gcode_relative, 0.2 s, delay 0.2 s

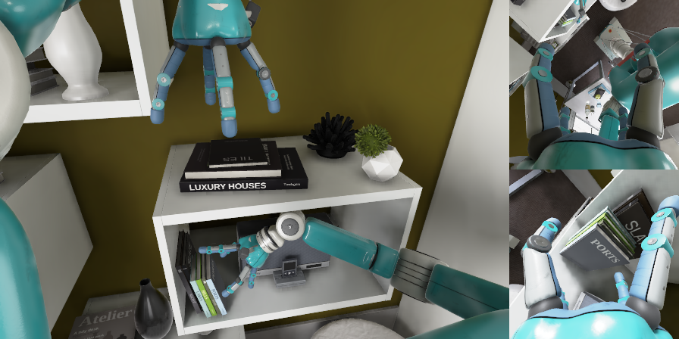R 522 106 135, 12 77 -62, 99 -13 3, 111, tips 0 -64 124, 94 0 111, 0 60 125, -93 0 112. L 334 118 600, 0 0 -100, 0 -100 0, 126, tips 0 73 123, 73 0 123, 0 -73 123, -73 0 123. Camera -15 166 689, 87 -23 -44, -27 -96 -2

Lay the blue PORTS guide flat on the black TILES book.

T1 G91 G1 X5.2 Y9.7 Z-4.7 A-0.5 B0.4 C0.1 S119.6
